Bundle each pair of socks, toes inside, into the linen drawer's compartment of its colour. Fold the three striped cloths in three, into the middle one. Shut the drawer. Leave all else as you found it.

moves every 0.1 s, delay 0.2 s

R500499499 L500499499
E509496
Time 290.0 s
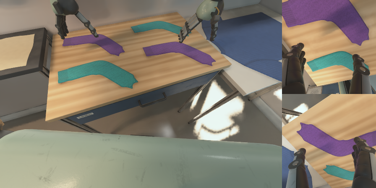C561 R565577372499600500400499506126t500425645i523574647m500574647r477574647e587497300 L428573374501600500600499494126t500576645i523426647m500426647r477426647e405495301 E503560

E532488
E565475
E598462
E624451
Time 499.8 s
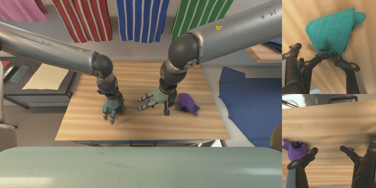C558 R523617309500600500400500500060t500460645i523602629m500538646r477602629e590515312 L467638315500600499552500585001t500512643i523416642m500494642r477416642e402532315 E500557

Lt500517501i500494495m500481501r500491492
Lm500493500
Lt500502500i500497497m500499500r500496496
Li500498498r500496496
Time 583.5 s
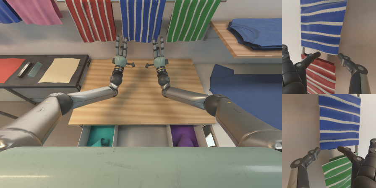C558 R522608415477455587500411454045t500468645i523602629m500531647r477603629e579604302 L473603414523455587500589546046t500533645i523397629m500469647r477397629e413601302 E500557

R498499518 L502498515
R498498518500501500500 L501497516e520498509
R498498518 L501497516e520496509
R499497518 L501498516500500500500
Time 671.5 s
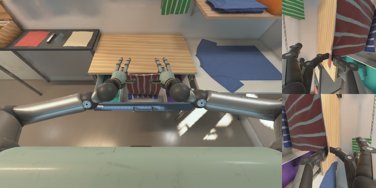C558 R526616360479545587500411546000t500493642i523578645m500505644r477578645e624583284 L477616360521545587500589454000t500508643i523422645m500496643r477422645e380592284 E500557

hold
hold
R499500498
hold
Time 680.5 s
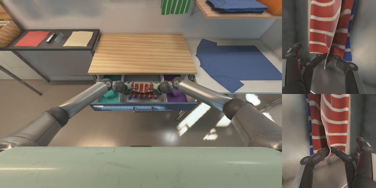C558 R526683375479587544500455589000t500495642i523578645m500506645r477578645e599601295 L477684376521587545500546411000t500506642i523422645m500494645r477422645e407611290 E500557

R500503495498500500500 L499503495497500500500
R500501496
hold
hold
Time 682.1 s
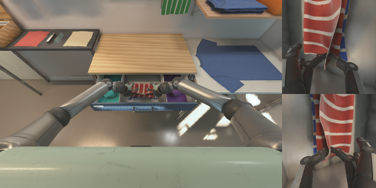C558 R526685373479589542500458591000t500495642i523578645m500506645r477578645e598602295 L477686375521589541500542409000t500506642i523422645m500494645r477422645e408611290 E500557

Rt500491503i500517489m500506501r500517490 Lt500508503i500482489m500493502r500480487
Rt500490503i500515489m500507501r500513491 Lt500509503i500485489m500493501r500486490
Rt500491503m500506501r500512491 Lt500509503m500494501r500490492
R500499500t500495501 Lt500505501m500496500
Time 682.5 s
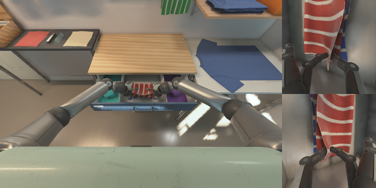C558 R526685373479589542500458591005t500488644i523597634m500511646r477596635e598602295 L477686375521589541500542409005t500512644i523402634m500489646r477402633e408611290 E500557

Rt500494500m500505500 Lt500506500i500498498m500495500
Rt500496500
Lt500503500
Li500498498
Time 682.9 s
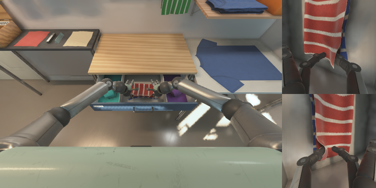C558 R526685373479589542500458591017t500482645i523603629m500516647r477602630e598602295 L477686375521589541500542409017t500518645i523399630m500483646r477397629e408611290 E500557

hold
R500498499t500497500m500503500 L500498500t500503500m500497500
R500498499499500500500
R500498500t500497500m500503500 Lt500503500m500497500
R500498500t500495500m500505500 L500498499t500505500m500495500
R500498500t500497500m500503500 L500497499499500500500t500503500m500497500
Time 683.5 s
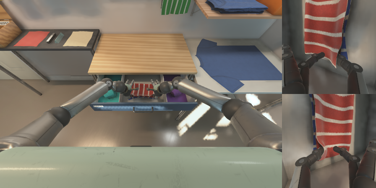C558 R526685373479589541500458591023t500479645i523603629m500519646r477602630e598601295 L477685375521589541500542409023t500521645i523399631m500480647r477397629e408611290 E500557

R500498499t500495500m500505500 Lt500505500m500495500
R500498499499500500500t500498500m500502500 L500498500t500502500m500498500
R500498500t500495500m500505500 Lt500505500m500496500
R499495499t500494500m500506500 L500495499499500500500t500506500m500494500
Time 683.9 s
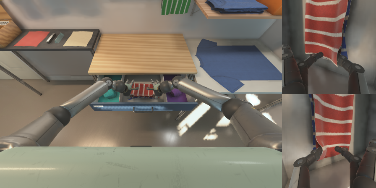C558 R526684373479589541500459591032t500474645i523603629m500524647r477602630e598601296 L477685375521589540500541409032t500526645i523399631m500476647r477397629e408611291 E500557

R500490497499500500500 L500490496m500495500
R501486496 L500486495499500500500
R500485495498500500500 L500486495498500500500
R500487495 L500486495
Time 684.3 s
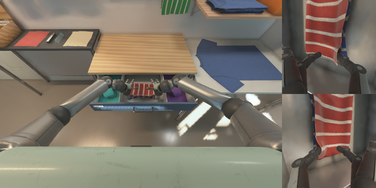C558 R526681373479590539500460592043t500469645i523603629m500530647r477602630e599600296 L477682374521589539500540409043t500531645i523399631m500470647r477397629e408611291 E500557

R500487496498500499500 L500486495498500500500
R501484497499500499500 L499484496
R499478499501500500500e503491505 L500479498501500500500
R500475500502500500500 L499476499502500500500
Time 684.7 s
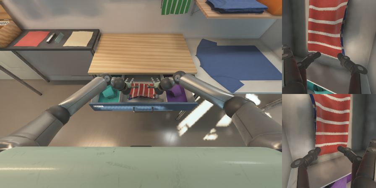C558 R526677371480591537500462593045t500468645i523603629m500531647r477602630e599599297 L477677372521590537500538408044t500532645i523399631m500470647r477397629e407610291 E500557

R500474501502500500500 L500474499502500500500
R500475501502500500500 L500474500502500500500
R500474502502500500500 L500475500503500500500
R500481501502500500500 L500481500
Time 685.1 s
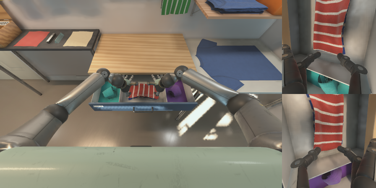C558 R526665372480590540500460591045t500468645i523603629m500531647r477602630e602595299 L477666372521589540500541409045t500532645i523399631m500470647r477397629e406608293 E500557

R500491499 L500490500
R500497499
hold
hold
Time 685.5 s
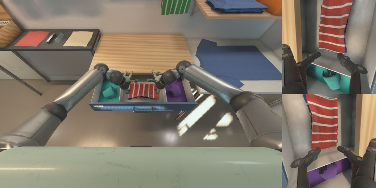C558 R526659372480589542500458591045t500468645i523603629m500531647r477602630e602593299 L477660372521588542500543409045t500532645i523399631m500470647r477397629e406607294 E500557

R500497499501500500500 L501497498502500500500
R500493499504500500500 L501493498504500500500
R501488498507500500500 L501488498506500500500
R502483498510501499500 L502483499510500500500e489498495
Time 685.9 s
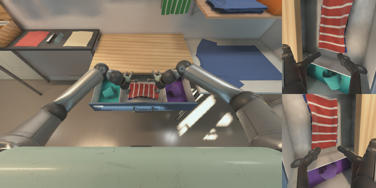C558 R526658372480588543500457590045t500468645i523603629m500531647r477602630e603593298 L477659372521588543500544410045t500532645i523399631m500470647r477397629e405607293 E500557

R503478500513501499500 L503479500513500500500
R503476501515501499500e517495489 L503475501515500500500
R504475501516501499500 L504474501516500500500
R504475501517500499500 L504475502516500500500
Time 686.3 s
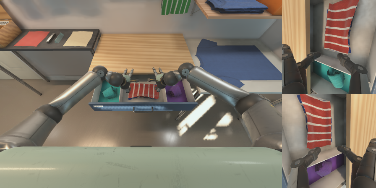C558 R527650373481580557500442582045t500468645i523603629m500531647r477602629e609592294 L478651373521580556500558418045t500532645i523399631m500470647r477397629e399606289 E500557

R503475502517500499500 L504476503517500500500
R504475503517501499500 L504476503517500499500
R504477503517501499500 L504477503517500499500
R504478504516501499500 L505477504517500499500
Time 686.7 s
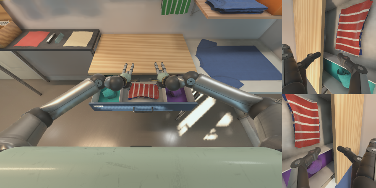C558 R528639375483564575500424565045t500468645i523603629m500531647r477602629e616590289 L480640375521564574499575434045t500532645i523399631m500470647r477397629e391603286 E500557

R505478505516501500500 L505478505516500500500
R505479506517502500500 L504479506517500500500
R506480507517502499500e493497511 L505480507517501499500
R506480508518502499500 L504479508517501499500
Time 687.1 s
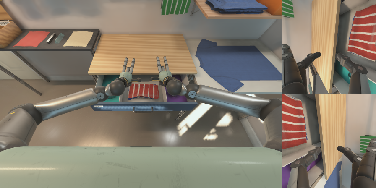C558 R531630377485545588500411546045t500468645i523603629m500531647r477602629e619587288 L482631377521545587499589454045t500532645i523399631m500470647r477397629e389597290 E500557

R506479511518502500500 L505479510517500499500e514501512
R506480511518502500500 L506480510517500499500
R506481512518502499500 L506481511517501500500
R506482512518502499500 L507482512517501500500
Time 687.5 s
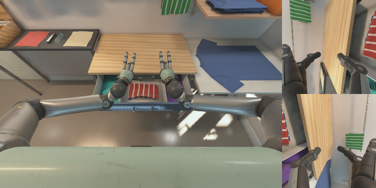C558 R534620381488522597501403523045t500468645i523603629m500531647r477602629e615588292 L485622381523523595500597477045t500532645i523399631m500470647r477397629e394597295 E500557

R505483512517502500500 L507483512517500499500
R506484513517502500500 L507484513517500499500
R506485513517502500500 L507485513517501500500e518504508
R506485514517503500500e484516501 L507486514517501500500
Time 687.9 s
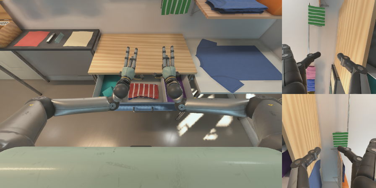C558 R536613387490498600500400498045t500468645i523603629m500531647r477602629e610593293 L487614386524499597500600501045t500532645i523399631m500470647r477397629e401600297 E500557

R506487515516503501500e483520498 L507487515516501500500
R506488515516502501500e482519498 L508489516515501500500
R506489514514502500500e482517499 L507490514514501500500
R505492511511502500500e483516499 L506492512511500500500
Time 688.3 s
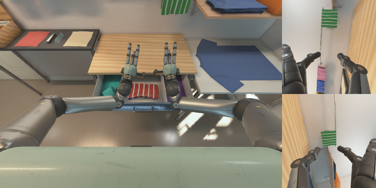C558 R540606393494473596500404473045t500468645i523603629m500531647r477602629e603600293 L490608393525475594500597526045t500532645i523399631m500470647r477397629e409602300 E500557

R503494507508501501500e486513498 L504494508508500500500
R502496504505500501500e490508499 L502496504505500500500
R501498501503500500500e495504500 L500498501
hold
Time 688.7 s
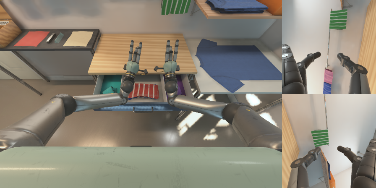C558 R541603398497459591500409459045t500468645i523603629m500531647r477602629e598605292 L493605398526461589500592540045t500532645i523399631m500470647r477397629e416603302 E500557

R499499499
hold
L500499499
B503498500
B509496500
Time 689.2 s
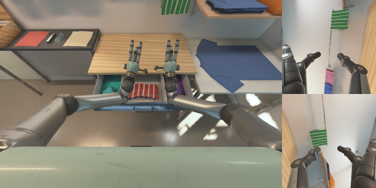C558 R542603398496457590500410457045t500468645i523603629m500531647r477602629e597605292 L493604399526461588500591541045t500532645i523399631m500470647r477397629e416603302 E500557

B516493500
B523489499
B529486499
B534484499
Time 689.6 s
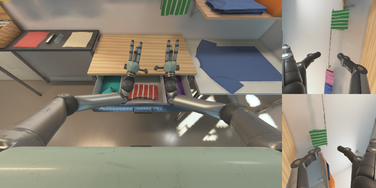C557 R542603399496457590500410457045t500468645i523603629m500531647r477602629e598605293 L493604399526461588500591541045t500532645i523399631m500470647r477397629e417604303 E500557

B539481499
B544479499
B549477499
B551476499
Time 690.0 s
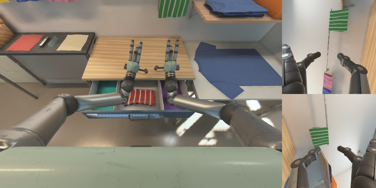C558 R542603399496457590500410457045t500468645i523603629m500531647r477602629e599605295 L493604399526461588500591541045t500532645i523399631m500470647r477397629e418604305 E500557

B554474499
B556473499
B557473498
B559472498
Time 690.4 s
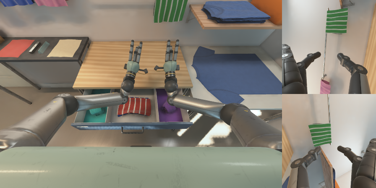C558 R542603398496458591500409458045t500468645i523603629m500531647r477602629e599605295 L493604399526461588500591541045t500532645i523399631m500470647r477397629e418604305 E500557

B556473499
B556473499
B554474499
B552476499
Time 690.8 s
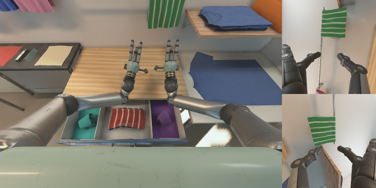C558 R542603398496458591500409458045t500468645i523603629m500531647r477602629e599605295 L493604398526461588500591541045t500532645i523399631m500470647r477397629e418603305 E500557

B548477499
B544479498
B539482499
B533485499
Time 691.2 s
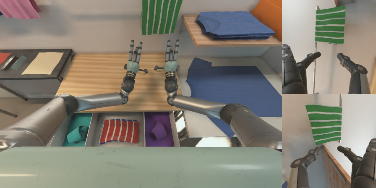C558 R542603398496458591500409458045t500468645i523603629m500531647r477602629e597605291 L493604398526461588500591541045t500532645i523399631m500470647r477397629e416603302 E500557

B527487499
B522489500
B515493500
B508496500
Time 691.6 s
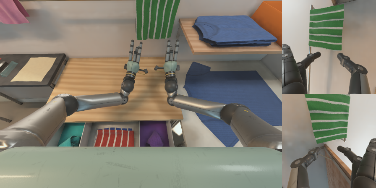C558 R542603398496458590500409457045t500468645i523603629m500531647r477602629e598605293 L493604398526461588500591541045t500532645i523399631m500470647r477397629e417603303 E500557

hold
hold
hold
hold
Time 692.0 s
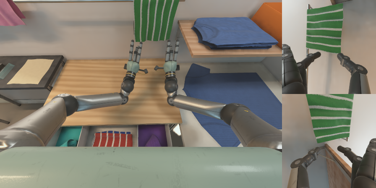C558 R542603398496457590500410457045t500468645i523603629m500531647r477602629e597605292 L493604398526461588500591541045t500532645i523399631m500470647r477397629e416603302 E500557

hold
hold
hold
hold
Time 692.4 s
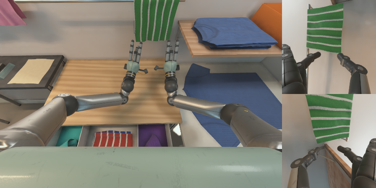C558 R542603398496458590500409458045t500468645i523603629m500531647r477602629e597605292 L493604399526461588500591541045t500532645i523399631m500470647r477397629e416604302 E500557

R500499502 L499499502
R500500506e495504500 L500500506
R499500512e491507499 L501500510
R500501516 L500500514
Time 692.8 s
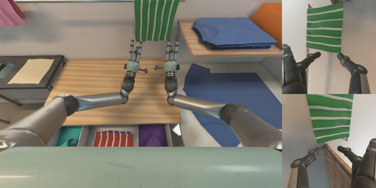C558 R542603400496457590500410457045t500468645i523603629m500531647r477602629e597606292 L493604400526461588500591541045t500532645i523399631m500470647r477397629e417603303 E500557

R500501518501499500500 L500500517501499500500
R500501518 L500501517
R500500518 L501501516
R500500519 L500499517
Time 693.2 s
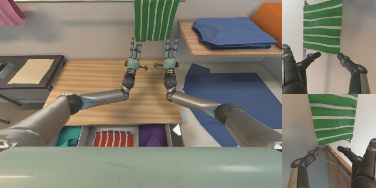C558 R542604408496457590500410457045t500468645i523603629m500531647r477602629e592607294 L494605407525460588499591542045t500532645i523399631m500470647r477397629e422604304 E500557

R500500518 L500499517
R500499518 L500499517501500500500
R500499519 L500499517
R500499519501500500500 L500499517
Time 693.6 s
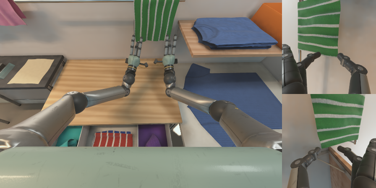C558 R542604416496457590500410457045t500468645i523603629m500531647r477602629e586607297 L494605415525459588500591542045t500532645i523399631m500470647r477397629e428603305 E500557

R499499518 L500498516500499500500
R499498518 L500498516
R500498518 L500499516
R500499517 L499498515
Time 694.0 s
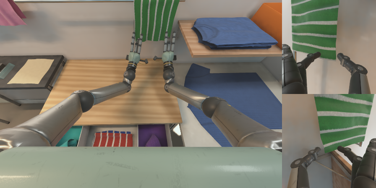C558 R542604425496456589500410456045t500468645i523603629m500531647r477602629e578606301 L494605423524459588499590543045t500532645i523399631m500470647r477397629e436603307 E500557

R500499512 L500498511
R500498507 L499498507
R499498502
L500498499
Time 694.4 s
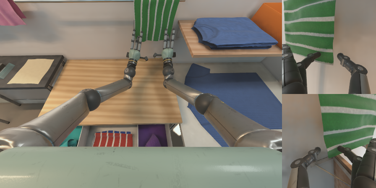C558 R542605431496456590500410456045t500468645i523603629m500531647r477602629e571605304 L494605429524459588499590543045t500532645i523399631m500470647r477397629e443602307 E500557

hold
hold
hold
hold
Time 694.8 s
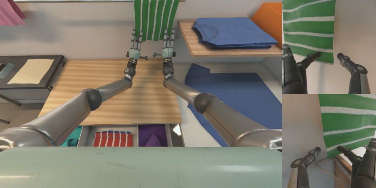C558 R542604432496456590500410456045t500468645i523603629m500531647r477602629e571604304 L494605429524459588499591542045t500532645i523399631m500470647r477397629e443601308 E500557

R500498498
L499498497
hold
L499498498
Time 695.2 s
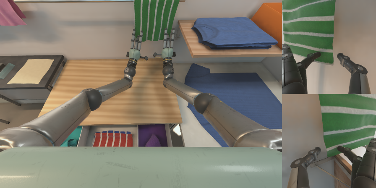C558 R542604431496456590500410456045t500468645i523603629m500531647r477602629e571604304 L494605429524459588499591542045t500532645i523399631m500470647r477397629e443601308 E500557

hold
hold
hold
R500496497 L499496498
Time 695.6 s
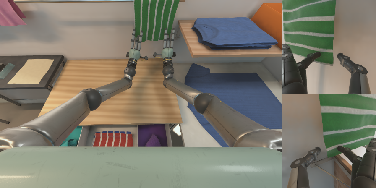C558 R542604431496456590500410456045t500468645i523603629m500531647r477602629e571604304 L494605429524459588499591542045t500532645i523399631m500470647r477397629e443601308 E500557

R499494497t500501500m500499500 L499494497t500499500m500501500
R499493497e503495503 L499494497e498495504
R499493498t500502500m500498500 L499494497t500498500i500498498m500502500e499495504
R500493498t500504499m500496499 L499493498t500496499i500499499m500505499r500501501
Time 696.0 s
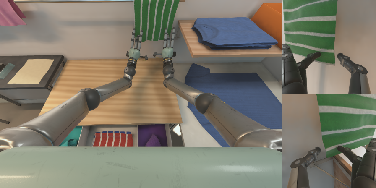C558 R542603431496456590500410456044t500468645i523603629m500530647r477602629e573604304 L494604429524459588499591542044t500532645i523399631m500470647r477397629e441600309 E500557

R500494498t500507498i500498502m500490498r500498502 L500494498t500498500i500498498m500502500r500501500
R500493497t500502500i500500499m500499500r500500499 L500493498t500497499i500498498m500504499
R500494497t500499500m500501501 L500494497t500499500i500497497m500499500r500499499
R500496498t500498501r500502498 L499496497r500496496
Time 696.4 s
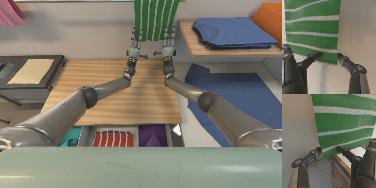C558 R542601431496456590501410456033t500473644i523601630m500524645r477601631e575603305 L494602429524459588499591542038t500529645i523400631m500473646r477400631e439599309 E500557

Ri500504496r500502498 Lr500496496
Ri500504496 L499498499t500501500i500496497
Rt500502500i500504497m500498500r500503497 Lt500499500i500497498m500501500r500498498
Rt500503499m500495499r500503497 Lt500496499m500505499
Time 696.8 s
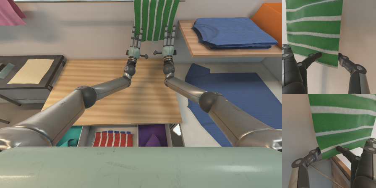C558 R542600431496456590500410456038t500471645i523599632m500527647r477599632e576603305 L494601428524459588499591542038t500529645i523400631m500473646r477400632e438599309 E500557

Rt500508498i500501499m500488497r500501499 Lt500488497i500502502m500518495r500499499
Rt500502500i500501499m500498500r500504497 Lt500480493i500506505m500529489r500502502
Ri500501499m500501501 Lt500477492i500508506m500531486r500505504
Rt500501500m500498500 Lt500483495i500507506m500519493r500506505
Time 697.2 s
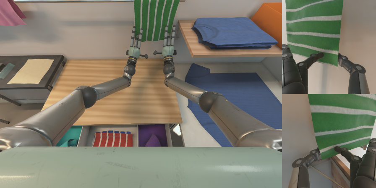C558 R542600431496456590500410456026t500476644i523601630m500519645r477598633e576603305 L494601428524459588499591542014t500519642i523400631m500488642r477402633e438599309 E500557

Rt500509498i500497503m500486496r500499500 L499499497t500493499i500506505m500504501r500506505
Rt500501500i500500499m500501500r500501499 Lt500497501i500507504m500500503r500505504
R499498498i500501499 Lt500498501m500498503
Lt500499501i500503502m500496503
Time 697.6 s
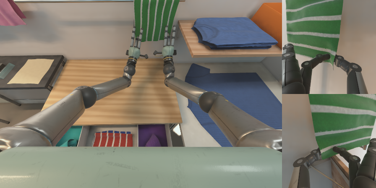C558 R542600431496456590500410456017t500479644i523601631m500514644r477600631e576603305 L494601428524459588499591542000t500513642i523408638m500496641r477409639e437599309 E500557

Rt500499501m500500501 Lt500500501i500497498m500496502r500499500
R500499498t500505499i500498502m500490498r500498502 Lt500504501i500493495m500493502r500493495
Rt500512496i500494505m500480493r500494505 Lt500508502i500488491m500489503
Rt500518493i500494505m500474488 Lt500509502m500489503r500488491
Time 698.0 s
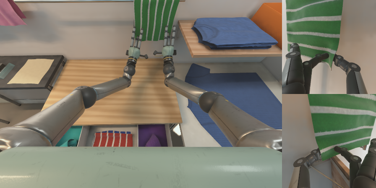C558 R542600430496456590500410456024t500477645i523603629m500519646r477602629e576603304 L494601428524459588499591542004t500513643i523413641m500491644r477410639e437599309 E500557

R500498498t500512496i500494505m500486494r500494505
Rt500504500i500494505m500498501r500494505 Li500492494r500493494
Rt500501501i500494505m500502503r500494505 Li500495496r500496496
Rt500500501i500493505m500503503r500493505 Li500495496r500497497
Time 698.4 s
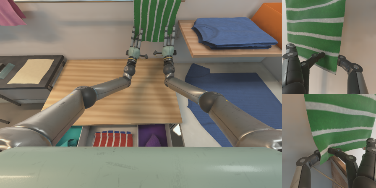C558 R542600430496456590500410456000t500487642i523596635m500504641r477596635e576603304 L494601428524459588499591542022t500521645i523406637m500481647r477400632e437599309 E500557

Rt500499501i500496502m500504502r500497502 Lt500498499i500493494m500503499
Rt500497501i500504497m500507502r500504497 L500498498t500493498i500497497m500510497r500502502
Rt500495502i500509493m500510503r500508494 Lt500488496i500502501m500518494r500506505
Rt500494502i500511491m500510503r500508494 Lt500487495i500506505m500518492
